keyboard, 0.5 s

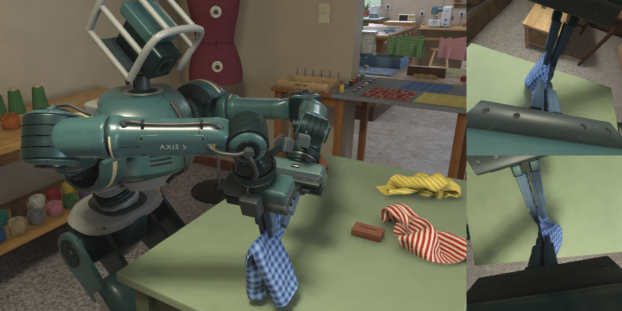R 56 405 702, 18 93 31, 88 -1 -47, 4. L 85 417 755, -36 65 -68, -89 -1 46, 4. Base. Camera 1362, -1 35 94, 100 2 0

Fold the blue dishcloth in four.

R> a36 f18 w23 z2 L> a37 f17 w23 x4
